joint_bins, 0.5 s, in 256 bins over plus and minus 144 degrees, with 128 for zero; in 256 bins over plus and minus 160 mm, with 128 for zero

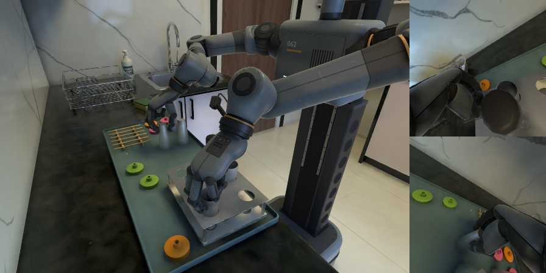R joints 55 67 -64 123 41 -86 95, 576 -196 83, 0 0 -100, 90 -43 0, 25, tips 17 26 124, 25 66 125, 6 69 124, -13 41 66. L joints 95 65 -104 108 59 -56 88, 649 171 98, -3 0 -100, -98 -18 3, 33, tips 17 -21 124, 26 -69 124, 6 -70 124, -14 -42 57. Torso joints 629. Base. Camera 851 462 428, -49 -73 -48, -82 57 -2

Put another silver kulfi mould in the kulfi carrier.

128 128 128 128 128 128 128 17 129 135 126 128 125 128 128 126 128 128 128 126 128 128 128 128 128 128 128 48 128 128 128 128 128 128 128 128 128 128 128 128 128 128 128 128
